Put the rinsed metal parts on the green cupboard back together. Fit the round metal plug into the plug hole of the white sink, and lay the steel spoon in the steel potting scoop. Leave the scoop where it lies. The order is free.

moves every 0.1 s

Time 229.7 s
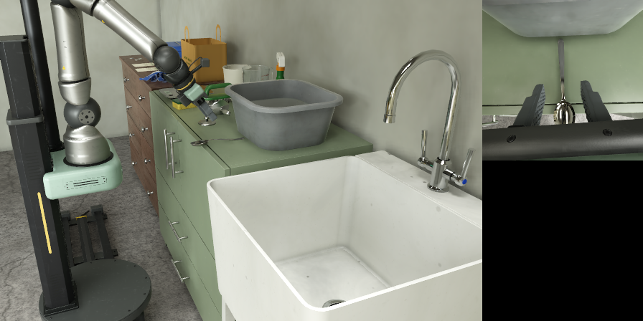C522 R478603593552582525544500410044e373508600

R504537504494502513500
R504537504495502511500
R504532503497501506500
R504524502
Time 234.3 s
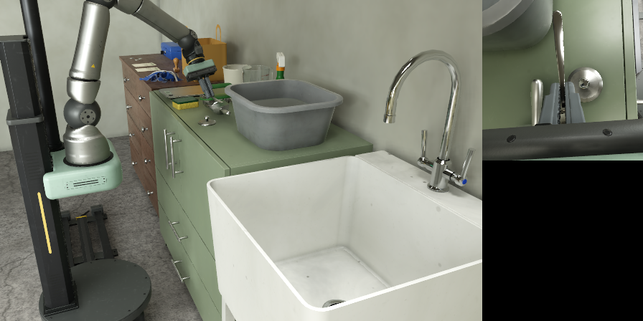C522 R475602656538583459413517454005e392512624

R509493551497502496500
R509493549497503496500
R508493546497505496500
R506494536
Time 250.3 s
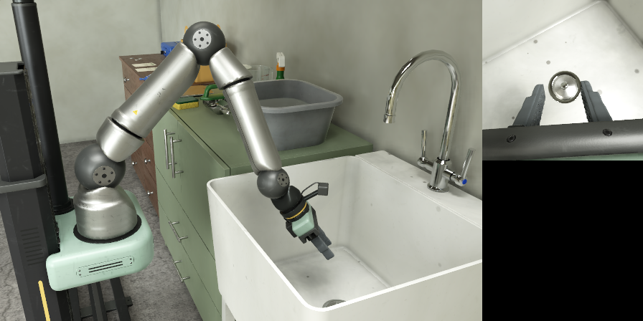C522 R557654486562579496494500400044e479533517

R495479500
R498490500
R499497500
hold
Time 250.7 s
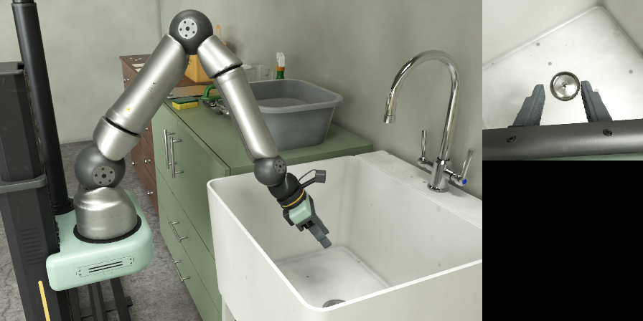C522 R555648486561579496494500400044e474528514

R500500500
hold
hold
hold
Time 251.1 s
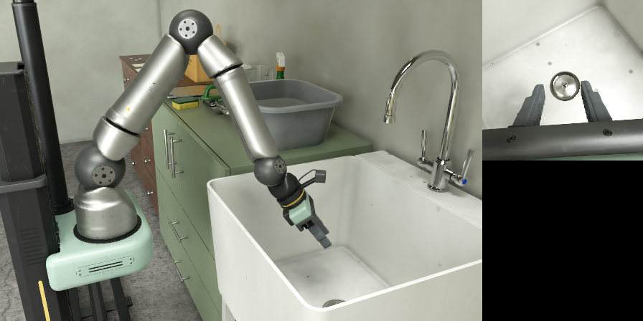C522 R555648486561579496494500400044e474528514

hold
hold
hold
hold
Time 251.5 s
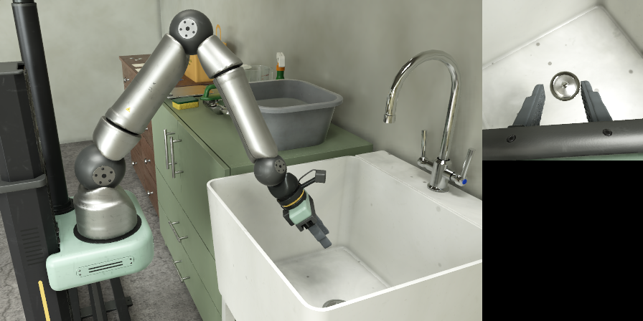C522 R555648486561579496494500400044e474528514

done
